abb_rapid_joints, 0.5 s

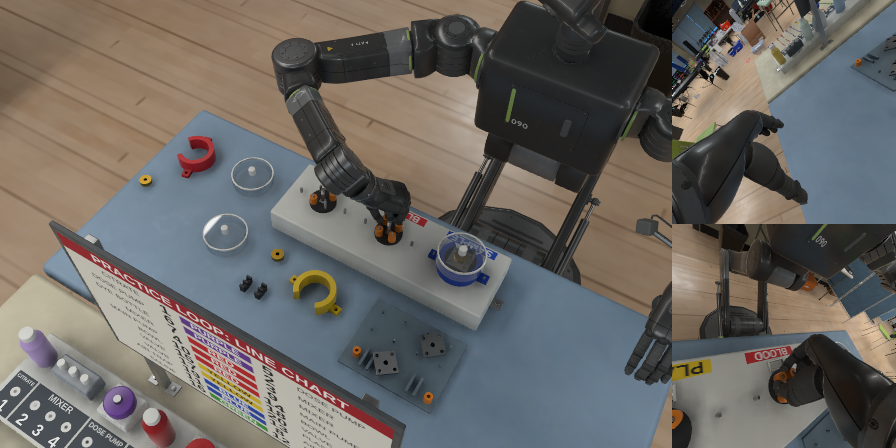R joints 90 56 -79 109 121 -89 -83, 378 -194 91, 0 0 -100, -72 70 0, 3, tips 15 35 124, 16 61 125, 7 45 65, -10 42 58, -22 41 52. L joints 84 82 -56 130 73 -79 47, 439 327 180, 0 0 -100, -100 0 0, 96, tips 15 12 123, 21 -106 124, 4 -106 125, -13 -107 122, -28 -104 102. Torso joints 168. Base. Camera 1130 148 1200, -50 -31 -81, -53 85 0
T_ROB_R: MoveAbsJ [90.3,55.7,-79.5,108.7,121.5,-89.0,-82.6], vmax, fine, tool0;
T_ROB_R: g_MoveTo 2.9;
T_ROB_R: Set_thumb [15.2,34.7,123.7];
T_ROB_R: Set_index [15.6,60.5,125.1];
T_ROB_R: Set_middle [6.8,44.7,64.7];
T_ROB_R: Set_ring [-10.4,41.9,57.7];
T_ROB_R: Set_little [-21.9,41.4,52.0];
T_ROB_L: MoveAbsJ [84.1,82.4,-56.1,129.8,72.5,-79.3,47.1], vmax, fine, tool0;
T_ROB_L: g_MoveTo 96.0;
T_ROB_L: Set_thumb [15.1,12.0,123.1];
T_ROB_L: Set_index [21.1,-105.7,124.2];
T_ROB_L: Set_middle [4.0,-106.2,125.3];
T_ROB_L: Set_ring [-12.5,-106.9,121.5];
T_ROB_L: Set_little [-28.1,-104.4,102.2];
Set_torso [167.8];
Set_base [0.0,0.0,0.0];

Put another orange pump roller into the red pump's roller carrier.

T_ROB_R: MoveAbsJ [89.5,55.8,-79.7,108.6,120.8,-88.5,-83.2], vmax, fine, tool0;
T_ROB_R: g_MoveTo 0.0;
T_ROB_R: Set_thumb [17.2,39.7,122.7];
T_ROB_R: Set_index [16.3,55.3,123.6];
T_ROB_R: Set_ring [-10.6,42.1,57.6];
T_ROB_R: Set_little [-21.5,41.4,51.9];
